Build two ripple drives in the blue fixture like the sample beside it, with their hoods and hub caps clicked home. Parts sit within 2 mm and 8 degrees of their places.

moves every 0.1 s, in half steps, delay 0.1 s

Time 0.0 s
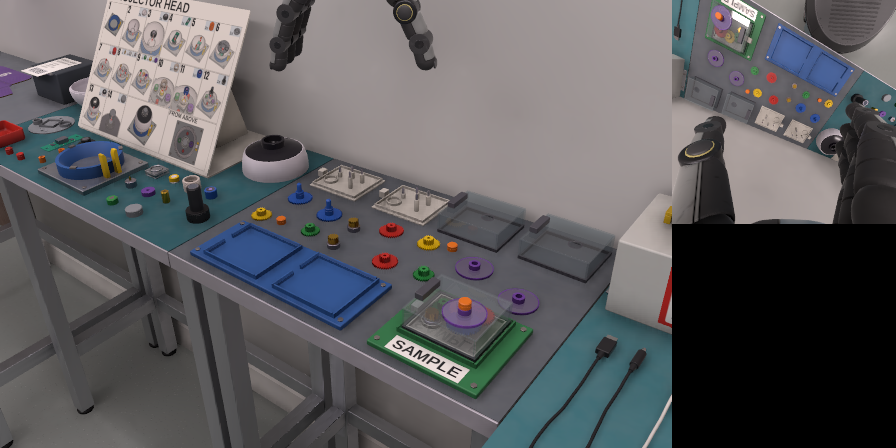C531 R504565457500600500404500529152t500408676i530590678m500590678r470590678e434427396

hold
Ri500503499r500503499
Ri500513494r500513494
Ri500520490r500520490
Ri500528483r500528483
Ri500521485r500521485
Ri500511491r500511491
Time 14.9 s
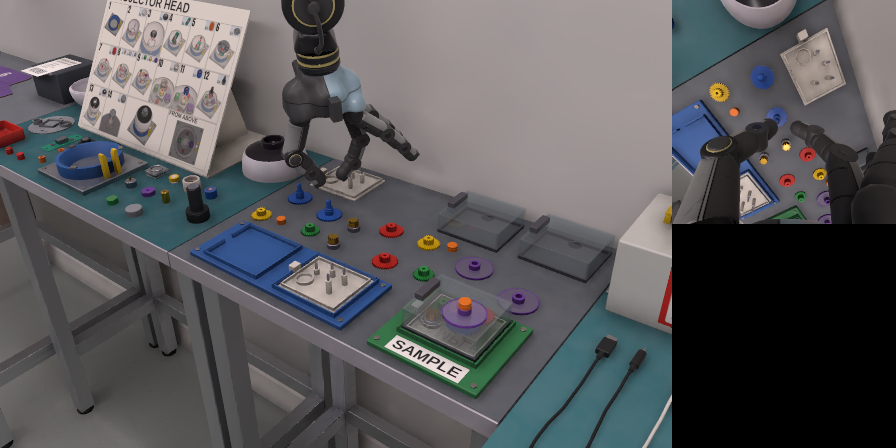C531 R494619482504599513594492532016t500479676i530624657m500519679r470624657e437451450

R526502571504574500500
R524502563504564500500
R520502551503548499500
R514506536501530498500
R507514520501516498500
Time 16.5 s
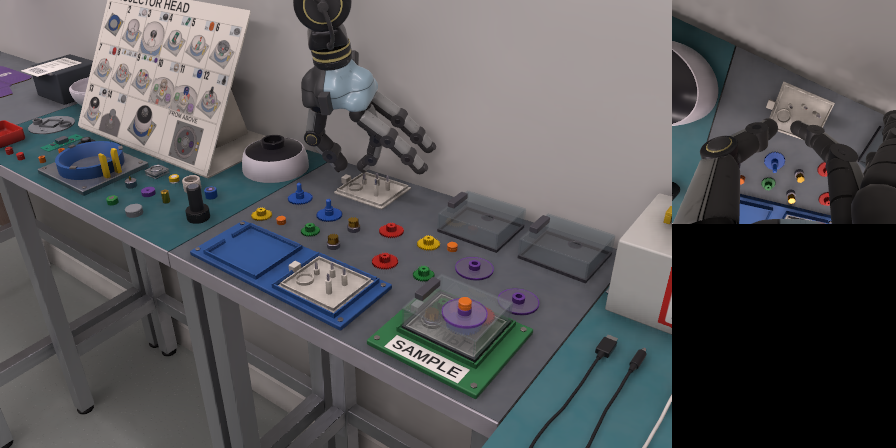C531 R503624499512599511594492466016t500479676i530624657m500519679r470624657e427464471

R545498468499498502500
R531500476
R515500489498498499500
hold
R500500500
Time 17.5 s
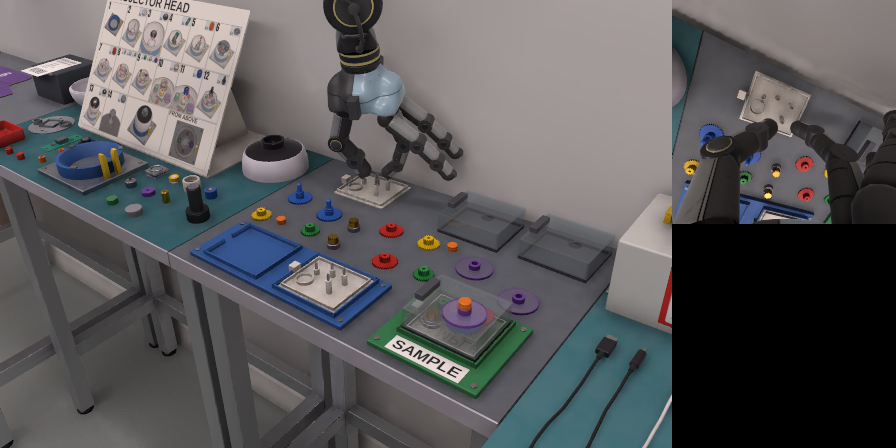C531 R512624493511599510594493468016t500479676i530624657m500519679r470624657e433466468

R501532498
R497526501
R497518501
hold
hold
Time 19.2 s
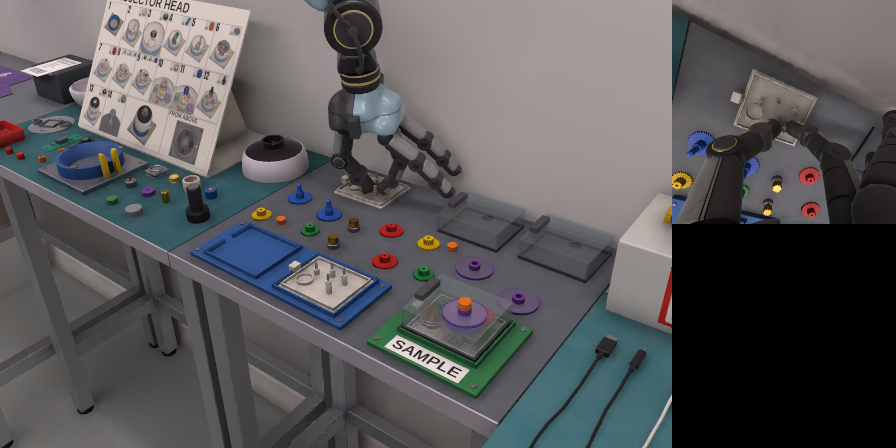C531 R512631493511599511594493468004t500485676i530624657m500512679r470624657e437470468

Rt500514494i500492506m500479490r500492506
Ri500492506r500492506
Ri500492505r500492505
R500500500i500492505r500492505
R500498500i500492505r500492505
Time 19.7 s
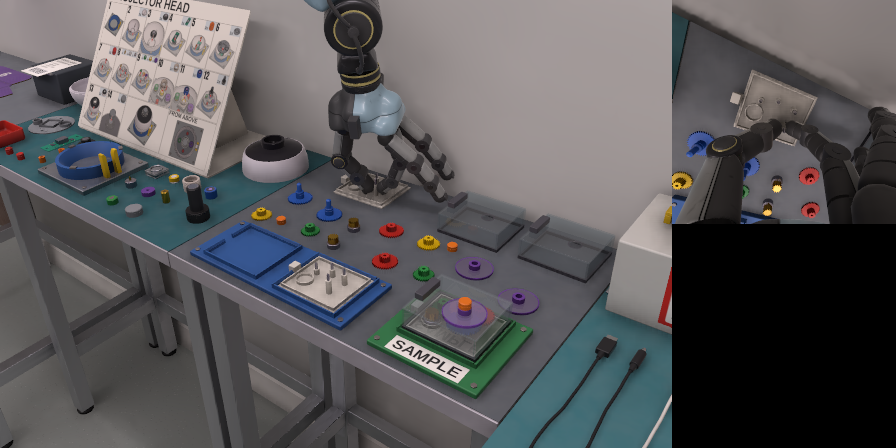C531 R512631493511599511594493468002t500486676i530612666m500511678r470612666e437470468

R500488500i500492505r500492505
R497472497i500492504r500492504
R485454483i500492504r500492504
R468446468i500493504r500493504
R444454445500502500500
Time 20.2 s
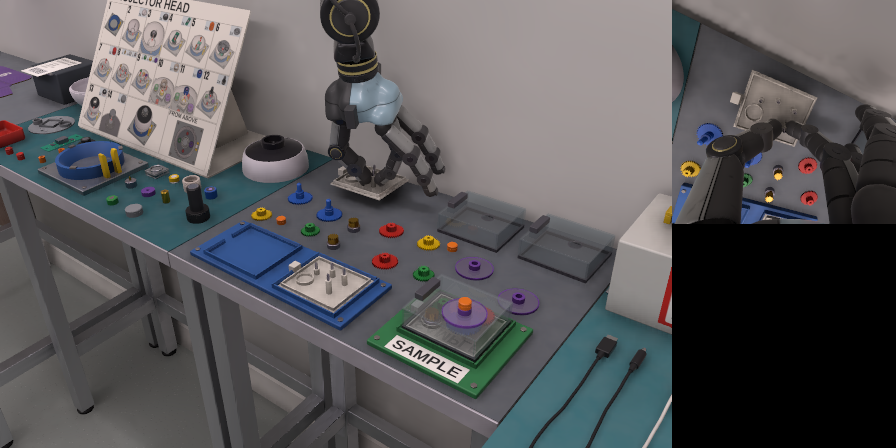C531 R511625491511599511594493467002t500486676i530599674m500511678r470599674e435466466

R424470427
R412486413e486436443
R409494410500502500500e498442435
R410500408e511448425
R413500411e519454419
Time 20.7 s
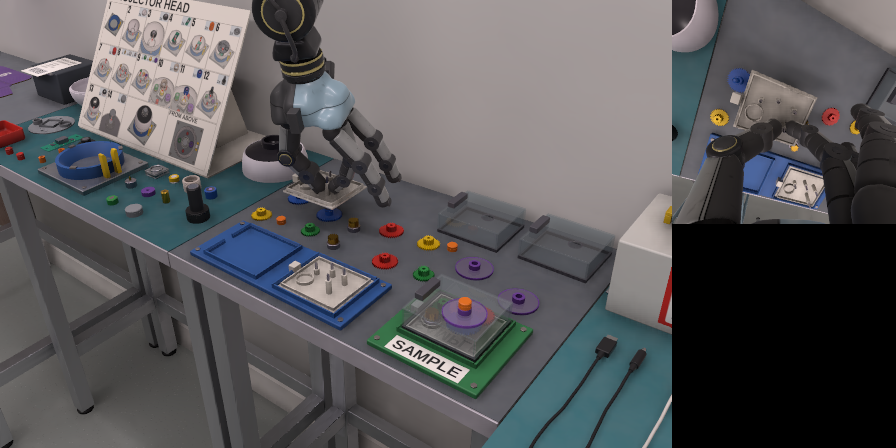C531 R490619471512599511594492466002t500486676i530596676m500511678r470596676e431449453

R426502425e521466426
R443502443501502503500e521476435
R454502454e525484437
R456502454e532488431
R457506457499500502500e539494429
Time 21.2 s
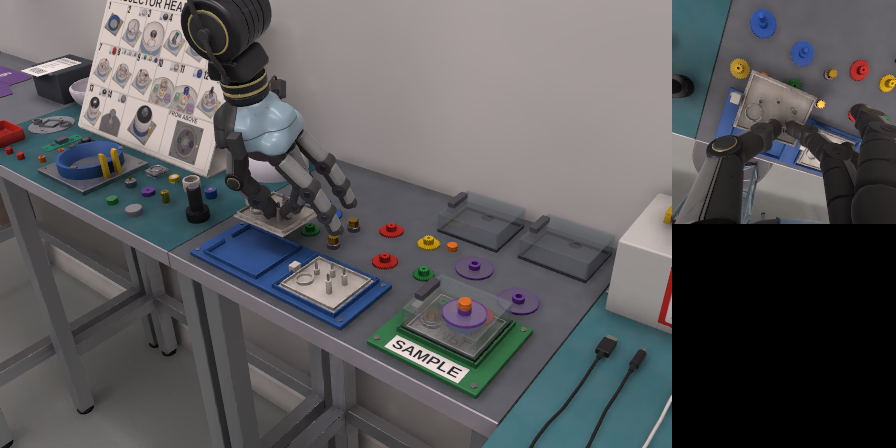C531 R474619455512599511593493465002t500486676i530596676m500511678r470596676e437440433

R460512460e540502432
R468516468e537508444
R477518478e535516460
R489518489e531516476
R497514497e520512488
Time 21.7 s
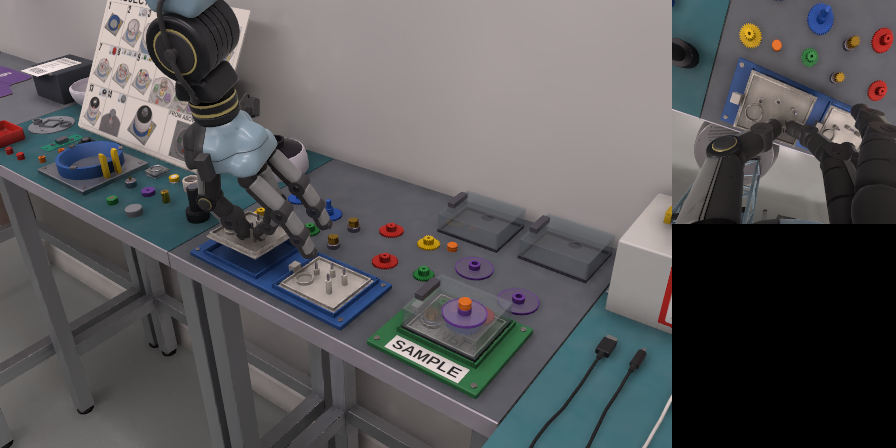C531 R466623447512599511593493465002t500486676i530596676m500511678r470596676e447441417

Re508506497
hold
hold
R498504499504500500500
R498506499511502500500e542518433
R499508497513502501500
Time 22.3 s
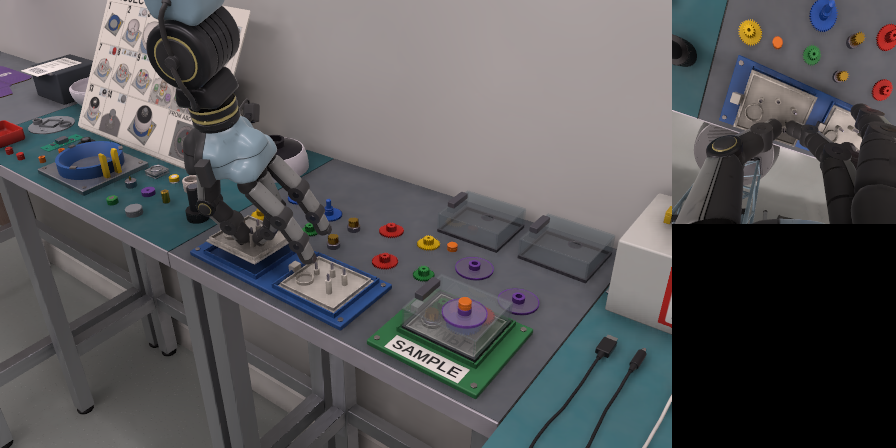C531 R466624447511599512593493465002t500486676i530596676m500511678r470596676e450443414

R502510501511500500500
R499512502507500499500
R500510500
R500508500
R499506502
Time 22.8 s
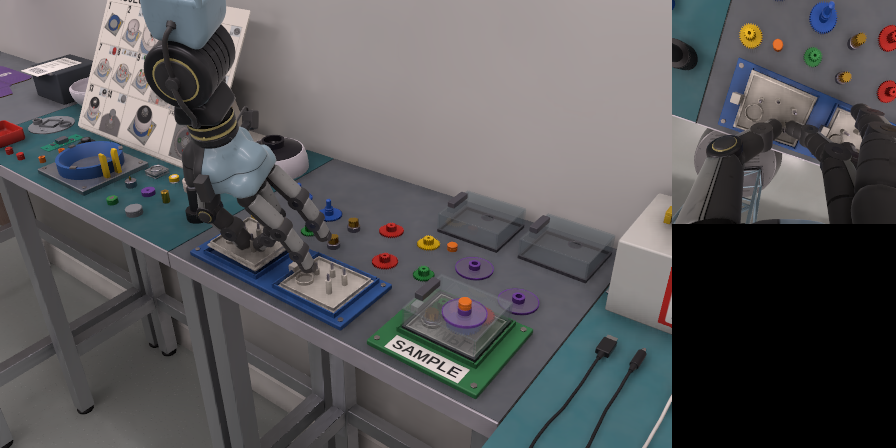C531 R466627447512597519593496464002t500486676i530596676m500511678r470596676e459448401

R501504498
R500502494
R500502494498500499500
R499504497496500500500
R500506500494500500500
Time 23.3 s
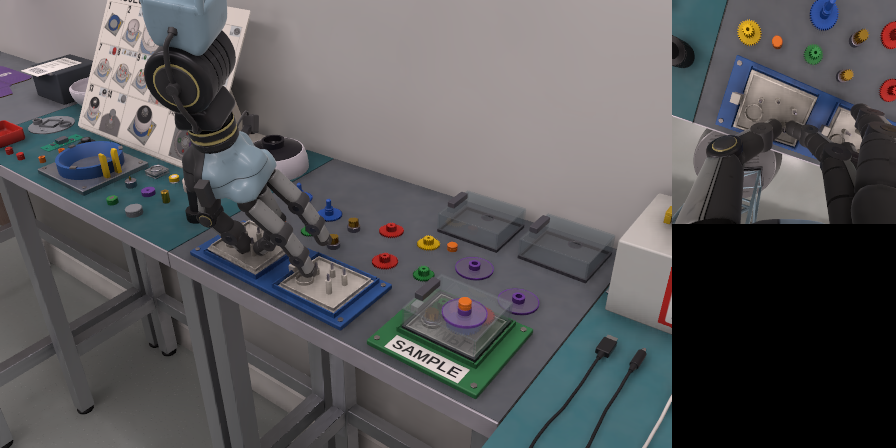C531 R466628446512597519593495464002t500486676i530596676m500511678r470596676e461450400

R499506502492500499500
R499504502492500499500
R500502504
R501502503
hold
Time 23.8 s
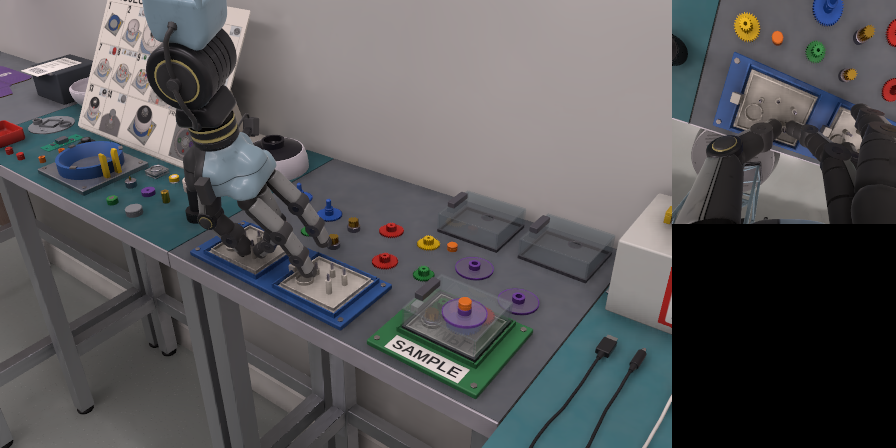C531 R466629447512598513593493464002t500486676i530596676m500511678r470596676e457449410

hold
Rt500512495i500499500m500482492r500499500
R498498499t500505498m500492497
Rt500499500i500501500m500499500r500501500
Ri500501500m500501500r500501500
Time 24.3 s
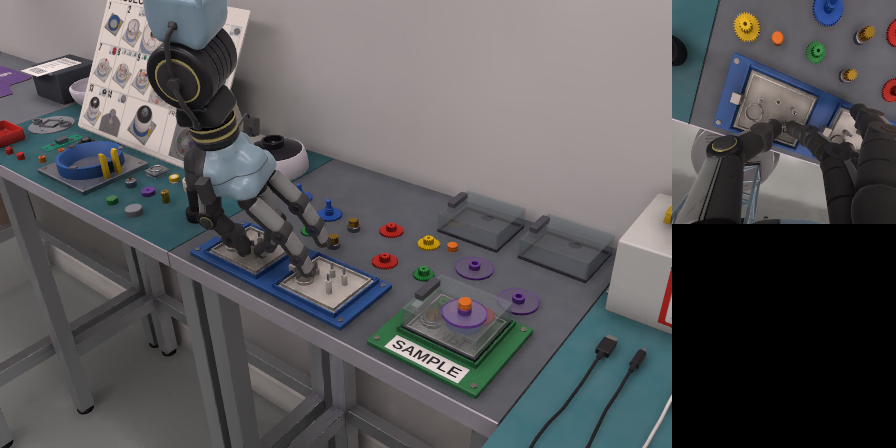C531 R466629447512598513593493464003t500486676i530595676m500511678r470595676e457448411

Rt500499500
R500498500m500500499
R500484500t500498499m500501499
R500470500t500494499i500505497m500506499r500505497
R500460500t500494500i500516491r500516491
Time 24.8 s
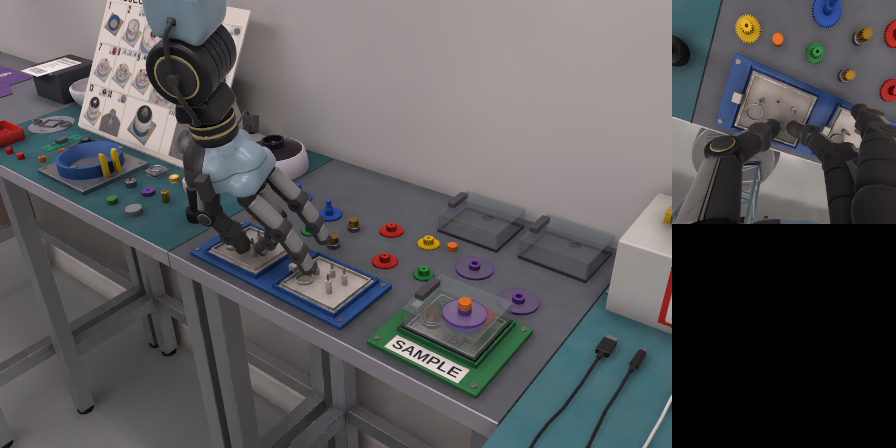C531 R466627447512598513593493464008t500483676i530596676m500514678r470596676e456447411

R500462500t500497500i500517490m500504500r500517490
R500476500i500516490r500516490
Ri500514490r500514490
Ri500511492r500511492
Ri500507494r500507494
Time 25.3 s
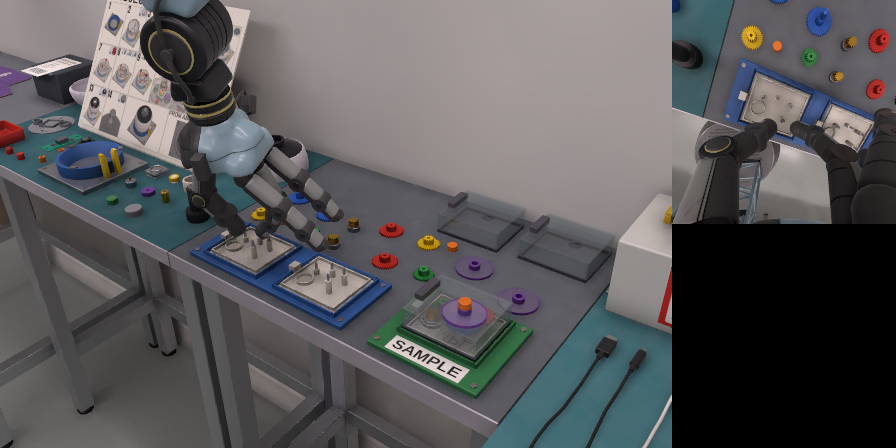C531 R466621447513598513593493464016t500479675i530620661m500518678r470620661e448440413

hold
Rt500497502m500504502
Rt500480507i500503497m500521506r500503497
Rt500459507m500546506
Rt500442501m500560499
Rt500447495i500504496m500551494r500504496
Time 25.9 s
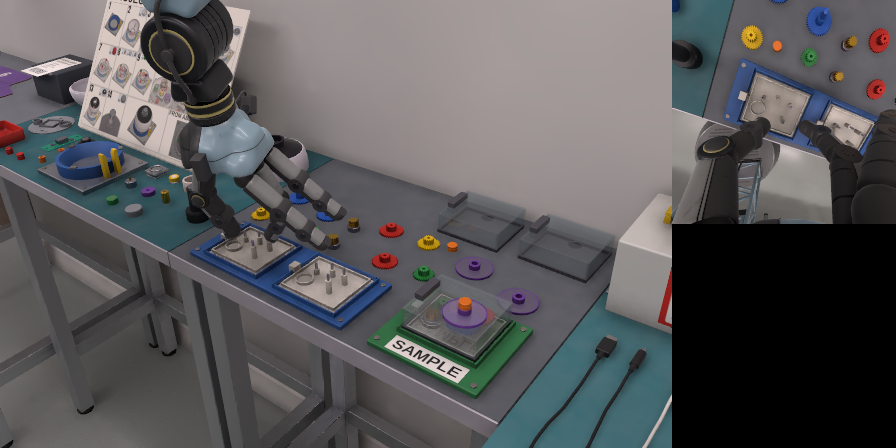C531 R466621447512598513593493464039t500469680i530622659m500531682r470622659e448440413

Rt500466493
Rt500481494
hold
hold
R511500504497502501500t500501499i500503498m500497500r500503498
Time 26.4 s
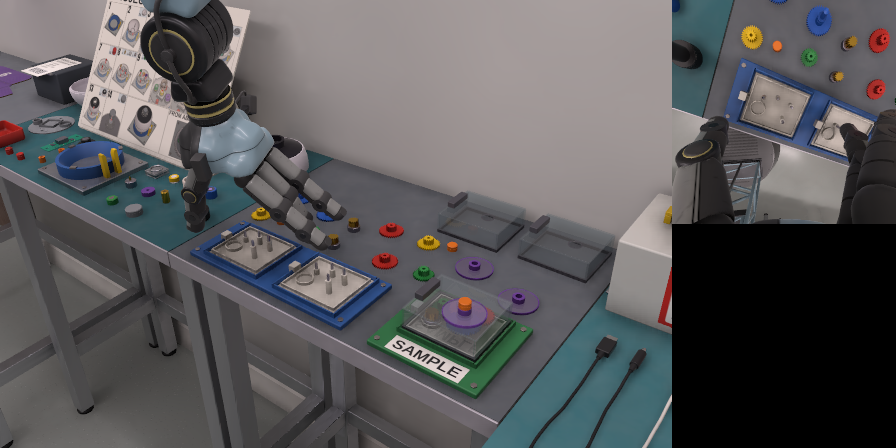C531 R466621447512598513593493464152t500410677i530622659m500590678r470622659e448440413

R520500508t500505500m500493500
R532500513496504500500t500508500m500491500
R534500511495506502500t500510500m500490500
R539498516495506502500t500510499m500490499
R536500517495508502500t500508499m500490499
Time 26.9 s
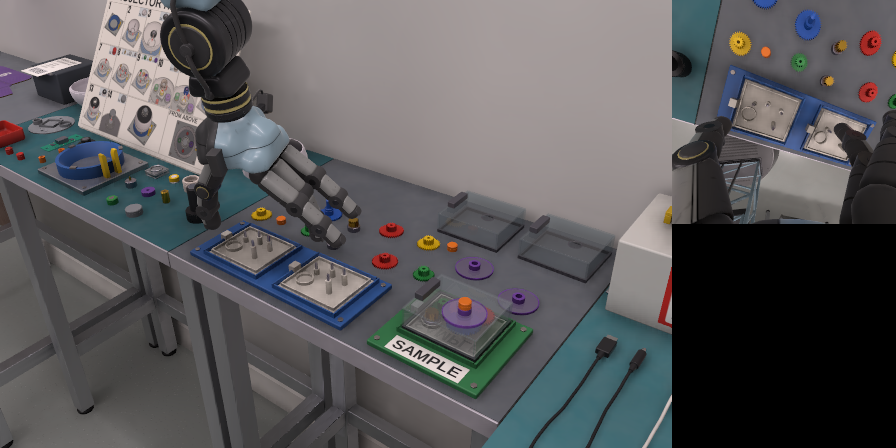C531 R471621448511599510592493462139t500417677i530624657m500580679r470624657e443440423

R540500514492508503500t500507499m500490499e460514585
R542500514492510503500t500506500m500490500e460520585
R543500515492510503500t500507500m500489500
R543502517492510503500t500508500m500489500
R543502515492508503500t500508500m500489500
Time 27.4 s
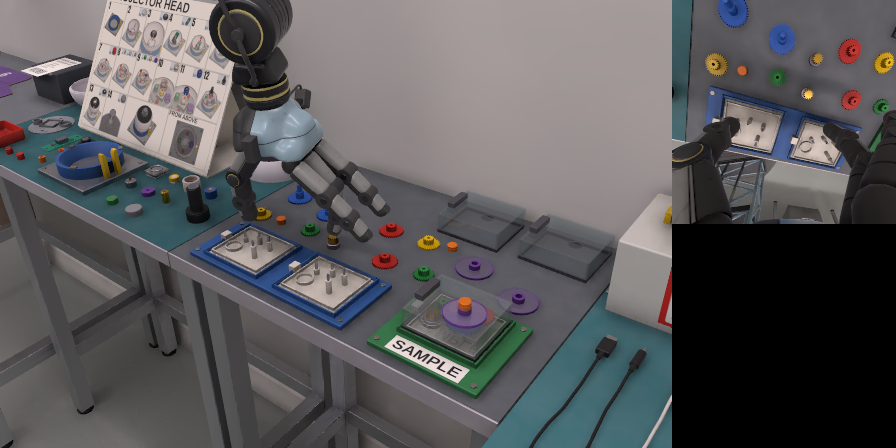C531 R481621452508600505589495455112t500428676i530625657m500563678r470625657e434444443

R543506515492508503500t500509500m500489500
R542510514493508501500t500509500m500488498
R540516514495508502500t500509500m500488493
R532522511495506502500t500509500m500488488
R519526506497504501500t500509500m500490485
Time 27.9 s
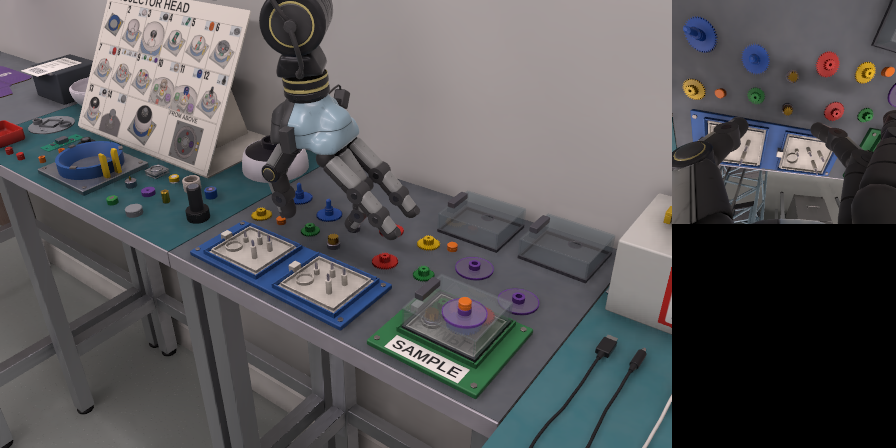C531 R492623456505600498586495449082t500440676i530625657m500545675r470625657e431453457

R507522503t500509500m500490489
R500512500t500509496m500491495
R501502498500500500500t500510490m500490498
Rt500511486m500489500
Rt500511486m500493500
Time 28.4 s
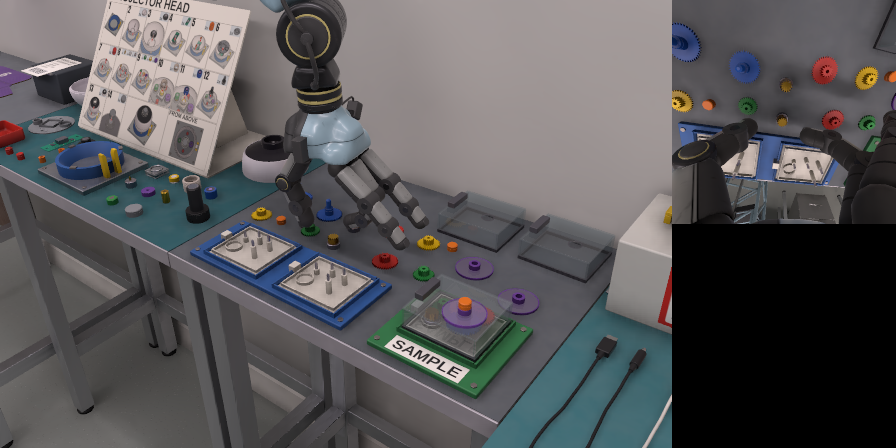C531 R495627457504600497585495447055t500452674i530625657m500530660r470625657e433458460

Rt500510490m500495500
Rt500508495m500496500
Rt500507499
Rt500506501
Rt500506501
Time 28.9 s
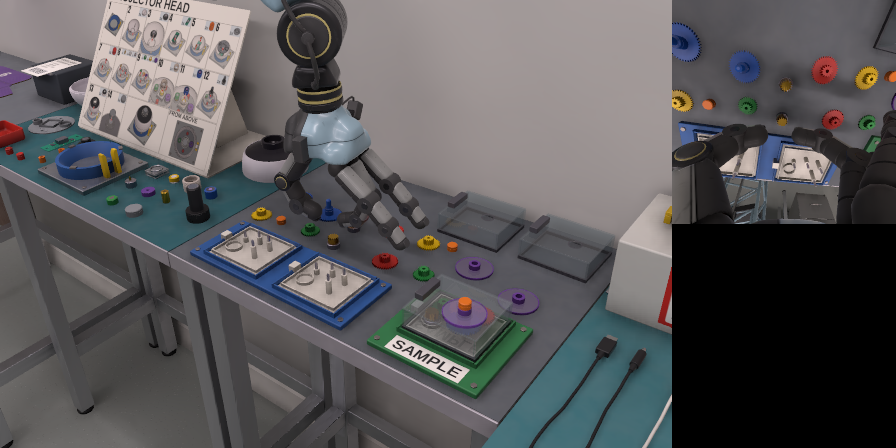C531 R495627457504600497585495447027t500469657i530625657m500519660r470625657e433458460

Rt500506500
Rt500505500
Rt500505500
Rt500500499m500498499
Rt500500499m500499500
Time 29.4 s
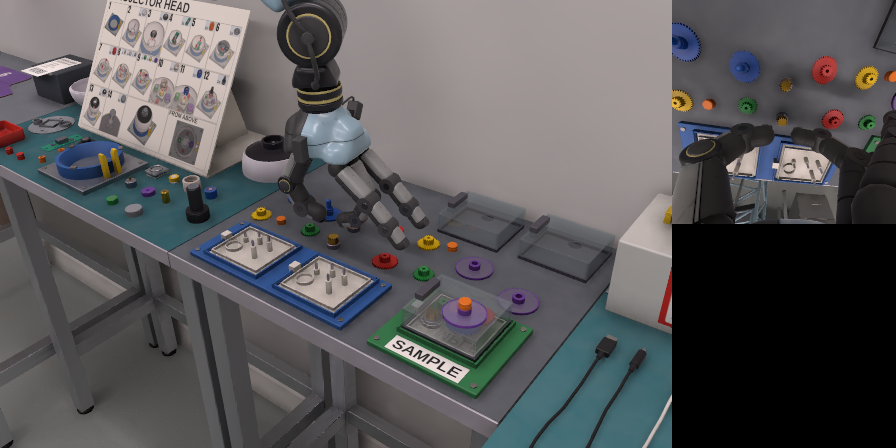C531 R495627457504600497585495447019t500477658i530625657m500519660r470625657e433458460

hold
Rt500503499i500498502m500496498r500498502
Rt500501500i500500501m500501500r500500501
Rt500502500
Ri500501499r500501499
hold
Rt500501500
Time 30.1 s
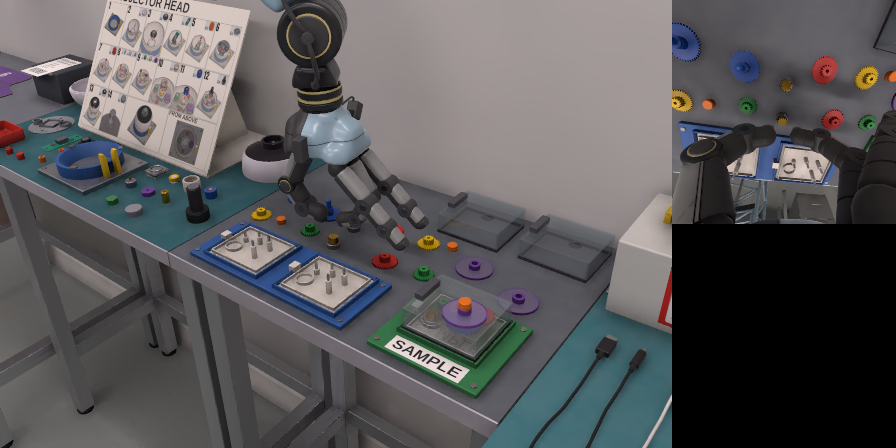C531 R495627457504600497585495447016t500478658i530624658m500518660r470624658e433458460

R500502500
R500510500
R500518500
R498528499i500503497
R498530499r500503497
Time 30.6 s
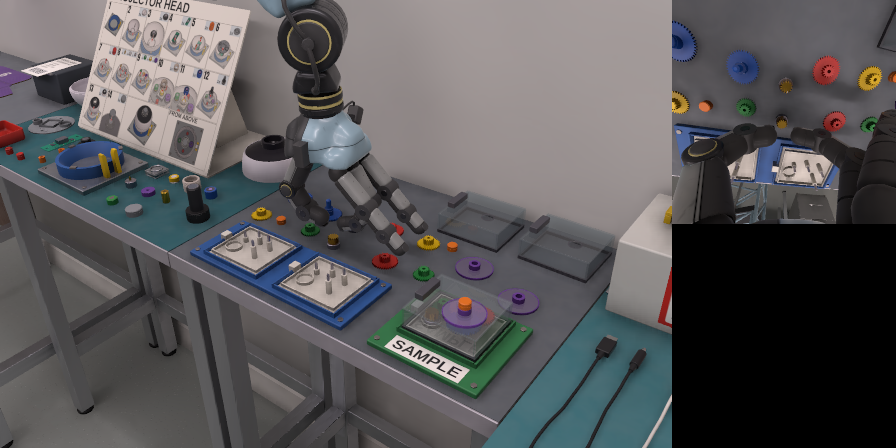C531 R495629457504600497585495447016t500479657i530623659m500518660r470623659e435459461

R498526499
R502514501
R500506500
hold
hold
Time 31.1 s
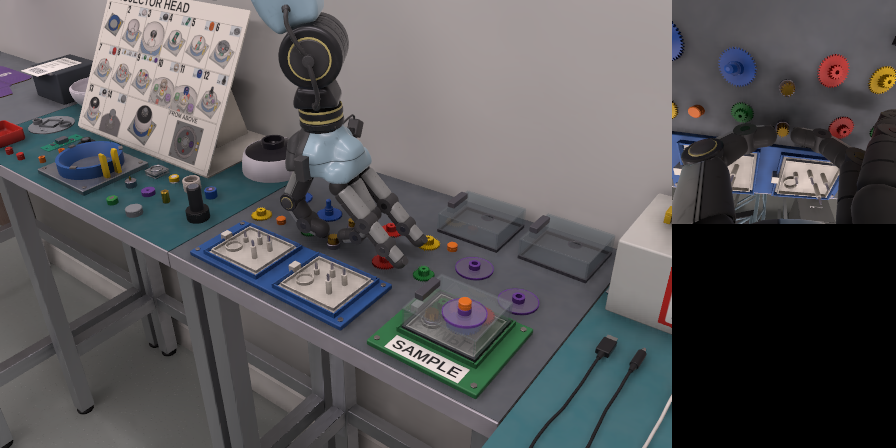C531 R495634457504600497585495447016t500479657i530622659m500518660r470622659e438462461

hold
Rt500502500i500502498m500498500r500502498
Rt500505500m500495500
hold
Rt500504500m500495500
Rt500503500m500495500
Rt500503500m500495500
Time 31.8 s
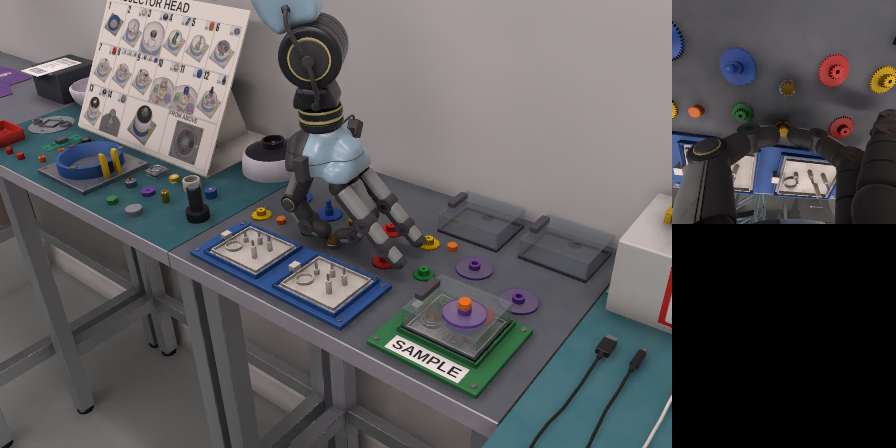C531 R495634457504600497585495447007t500483657i530621660m500514660r470621660e438462461

Rt500500499m500498498
Rt500502498i500500499m500495497r500500499
Rt500504497i500496503m500493495r500496503
Ri500493506r500493506
Ri500494505m500492496r500494505
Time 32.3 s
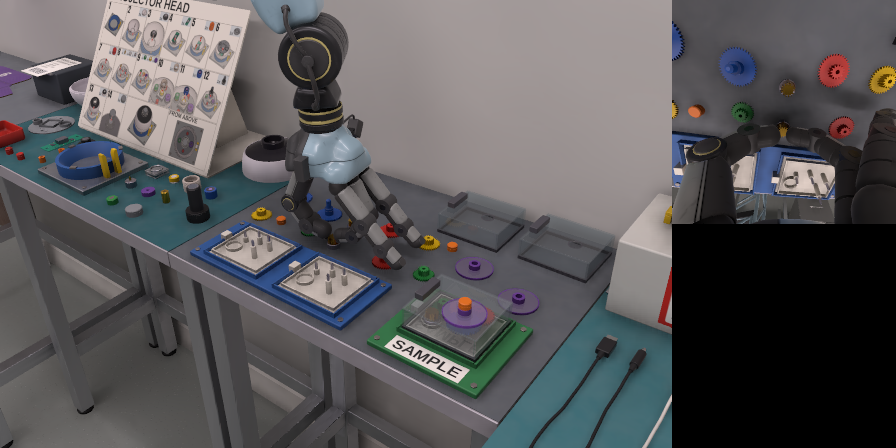C531 R495634457504600497585495447006t500483658i530617663m500512660r470617663e438462461

Ri500495503r500495503
Ri500496503r500496503
Ri500498501r500498501
hold
hold
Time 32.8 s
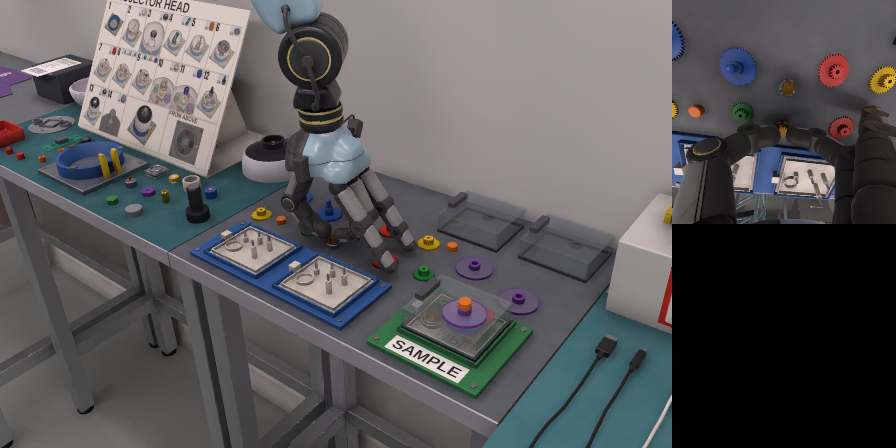C531 R495634457504600497585495447006t500483658i530608671m500512660r470607671e438462461

R500492500i500497502r500497502
R500482500500502500500i500495503r500495503
R497466492500510500500
R494452483500522500500
R485452462500536500500t500505497i500498501r500498501
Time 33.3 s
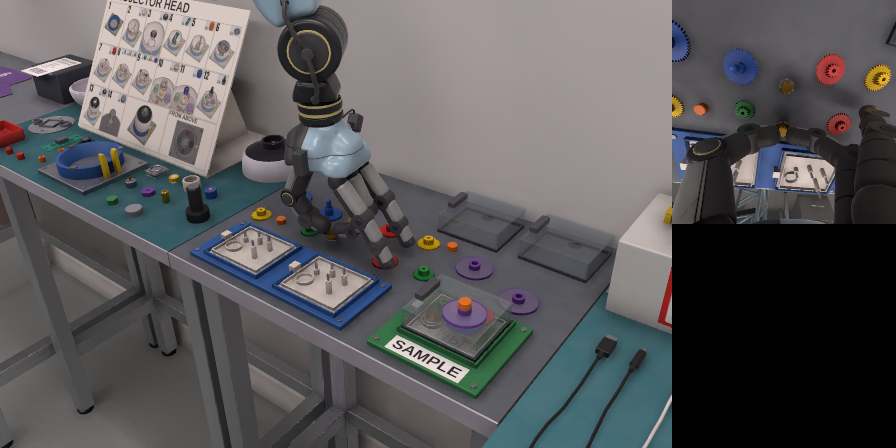C531 R494631456504600497583495445006t500483658i530604673m500512660r470604673e436460461

R476460441500548500500
R469478425497554501500
R469492421497556501500i500498501r500498501
R471506428499548502500
R476512437500538500500
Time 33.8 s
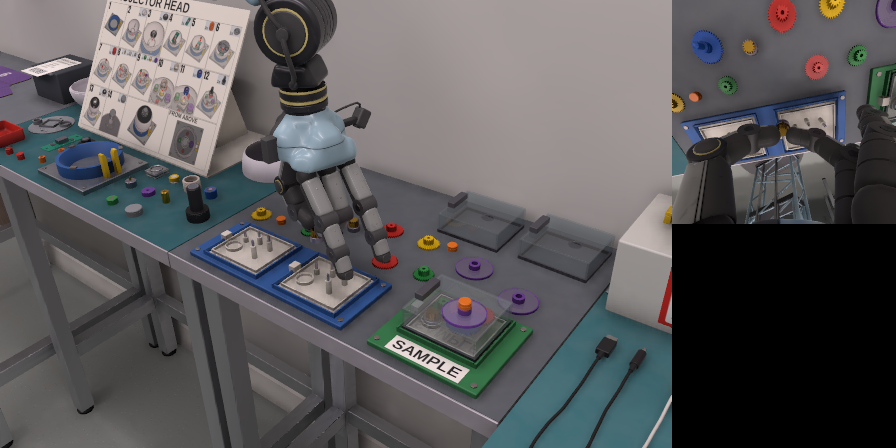C531 R488623442502600495555495417006t500483658i530602674m500512660r470602674e431453458

R485518457500524500500i500498501r500498501e518508492
R488522480497512501500e516514504
R496518494e510514506
Re506506502
hold
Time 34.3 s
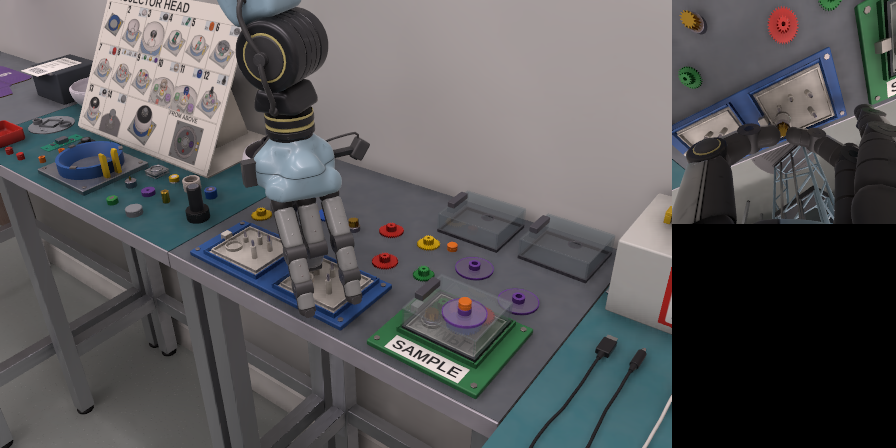C531 R485627432501600494537494407006t500483658i530600675m500512660r470600675e435454455

hold
hold
R500508500502500501500
R500516500e515508495
R500518500e515510495
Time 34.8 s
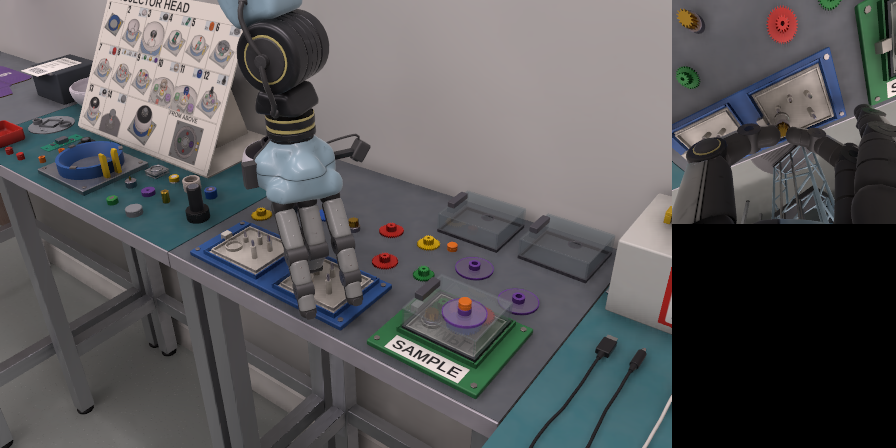C531 R485627432501600494537494407006t500483658i530600675m500512660r470599675e436455455

R499514502e512508498
R500510500e510506497
R501510498501500498500e509506499
R500510500e507506499
R498508499
